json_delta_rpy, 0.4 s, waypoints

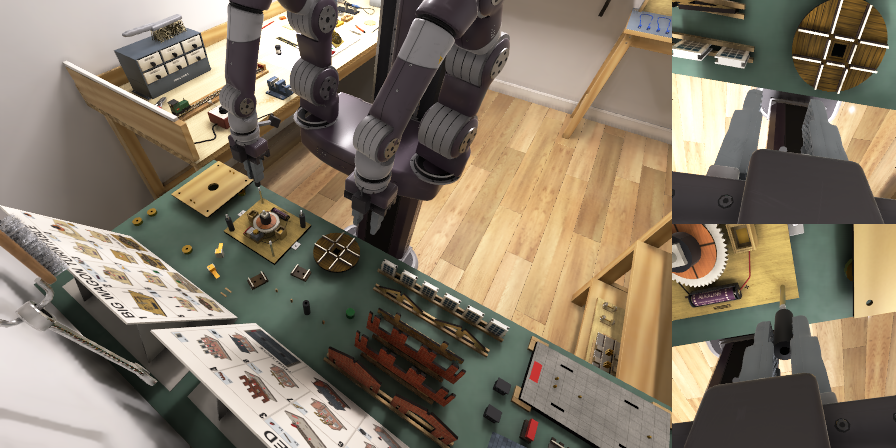R 291 -228 882, 0 0 -100, 0 -100 0, 15. L 304 137 942, -1 0 -100, 0 -100 0, 34. Base. Camera 731 349 1508, -52 -36 -77, -58 82 1

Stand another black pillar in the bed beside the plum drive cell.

{"right": {"position": {"x": -0.3, "y": 1.3, "z": -7.2}, "rotation": {"roll": 0.0, "pitch": -0.1, "yaw": 0.0}, "grip": 0.07}, "left": {"position": {"x": -0.1, "y": 0.0, "z": 0.0}}, "base": {"forward": 0.1, "left": -0.2, "turn_left": 0.0}}
